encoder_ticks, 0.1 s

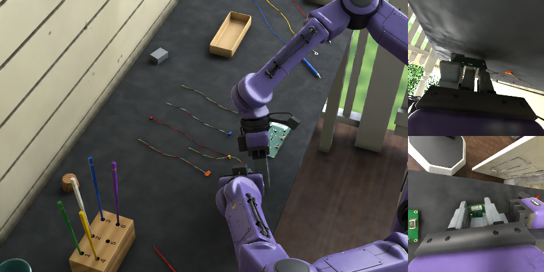R joints 110 24 62 95 -18 -69 48, 432 27 30, -33 45 -83, -22 82 53, 39. L joints 113 49 52 117 -36 -20 -36, 478 32 31, 19 -79 -59, 92 35 -17, 13. Torso joints 632. Camera 191 1020 1228, 25 -65 -72, -93 -37 0
3299,2316,2756,3125,1848,1266,2591,39,3328,2609,2640,3377,1641,1824,1643,13,632

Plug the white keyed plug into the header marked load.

3297,2314,2755,3123,1848,1266,2591,29,3329,2610,2641,3378,1642,1823,1644,0,632
